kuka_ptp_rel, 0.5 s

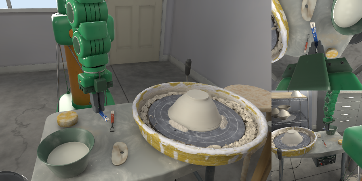R joints -12 20 10 25 -27 7 2, 627 46 627, 0 1 -100, 31 -95 -1, 10. Camera 1195 17 966, -86 24 -44, 26 96 1

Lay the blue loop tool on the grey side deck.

PTP_REL {A1 1.34, A2 3.22, A3 0.51, A4 -1.14, A5 -0.64, A6 -1.81, A7 -2.03}
GRIP(0.1)
